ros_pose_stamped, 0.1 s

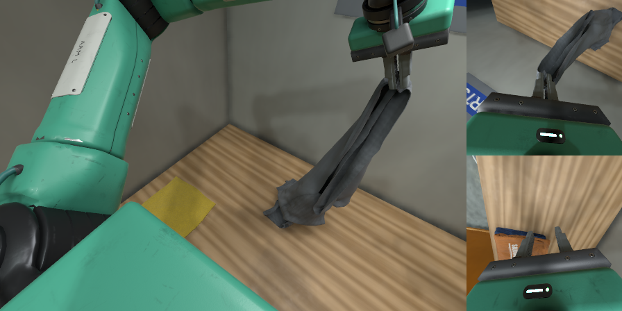R 434 -375 1121, 0 0 -100, 96 28 0, 45. L 570 -1 1406, 39 -42 -82, 7 90 -43, 4. Base. Head 34 46. Camera 122 44 1572, 57 39 -72, 56 -83 0
right_pose: {position: {x: 0.4342, y: -0.3753, z: 1.1206}, orientation: {x: -0.601, y: -0.799, z: -0.001, w: 0.000}}
right_gripper: {position: 0.0449}
left_pose: {position: {x: 0.5703, y: -0.0014, z: 1.4056}, orientation: {x: -0.012, y: 0.954, z: -0.221, w: 0.201}}
left_gripper: {position: 0.0040}
base: {forward: 0.0000, left: 0.0000, turn_left: 0.000}
head: {pan: 0.599, tilt: 0.798}

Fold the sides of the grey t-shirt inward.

right_pose: {position: {x: 0.4344, y: -0.3748, z: 1.1405}, orientation: {x: -0.601, y: -0.799, z: -0.001, w: 0.001}}
left_pose: {position: {x: 0.5707, y: -0.0012, z: 1.4266}, orientation: {x: -0.012, y: 0.954, z: -0.222, w: 0.202}}
left_gripper: {position: 0.0000}
base: {forward: 0.0000, left: 0.0001, turn_left: 0.000}
head: {pan: 0.598, tilt: 0.798}
